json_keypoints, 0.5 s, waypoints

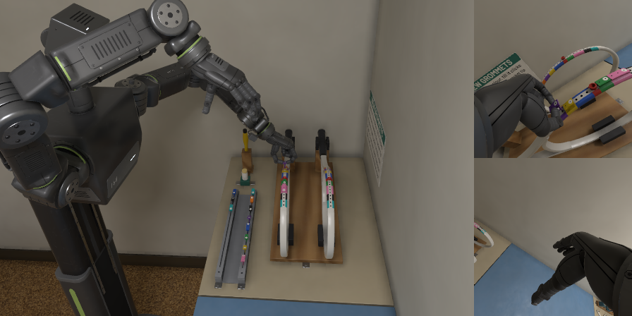R 483 -142 722, 0 0 -100, 100 0 0, 81, tips 13 -10 103, 18 89 104, 3 90 105, -11 90 102, -24 88 86. L 525 311 281, 11 -18 -98, -99 -13 -8, 3, tips 15 -27 90, 15 -47 91, 6 -38 52, -9 -36 47, -18 -35 43. Base. Camera 683 -836 1097, -23 80 -56, 97 22 -8
{"right": {"points": [483.6, -142.2, 842.1, 433.0, -142.4, 722.2, 533.6, -142.4, 722.0], "thumb": [12.5, -10.4, 103.3], "index": [17.8, 89.0, 104.3], "middle": [3.3, 89.6, 105.3], "ring": [-10.6, 89.9, 102.2], "little": [-23.7, 87.8, 85.8]}, "left": {"points": [512.0, 332.2, 398.7, 513.6, 309.7, 280.3, 535.9, 312.6, 282.2], "thumb": [14.6, -27.5, 89.9], "index": [15.4, -47.3, 91.4], "middle": [5.6, -37.9, 52.3], "ring": [-8.7, -35.9, 47.2], "little": [-18.4, -35.4, 43.1]}, "base": [0.0, 0.0, 0.000]}

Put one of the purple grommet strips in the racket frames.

{"right": {"points": [483.7, -142.0, 842.1, 433.2, -142.3, 722.2, 533.8, -142.4, 722.0]}, "left": {"points": [511.1, 332.3, 384.3, 514.8, 309.9, 266.0, 534.6, 312.6, 267.8], "thumb": [15.4, -33.1, 87.4], "index": [16.0, -42.2, 89.0], "middle": [5.6, -37.4, 53.0], "ring": [-8.8, -36.1, 47.1], "little": [-17.9, -35.0, 43.0]}, "base": [0.0, 0.1, 0.000]}
